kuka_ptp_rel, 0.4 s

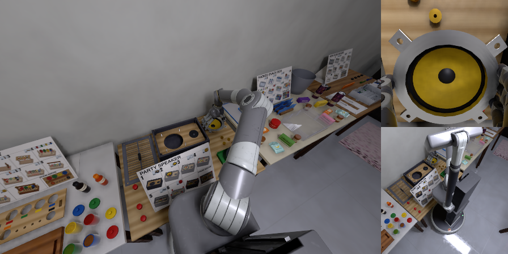R joints 48 71 39 68 -63 65 -114, 670 -302 83, 0 2 -100, -4 100 2, 152, tips 0 -95 174, 30 93 176, 0 100 172, -30 93 176. Torso joints 816. Base. Camera 13 132 941, 61 -21 -77, -32 -95 0

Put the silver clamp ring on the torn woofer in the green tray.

PTP_REL {A1 0.20, A2 -1.26, A3 0.19, A4 0.55, A5 0.40, A6 0.76, A7 -0.40}
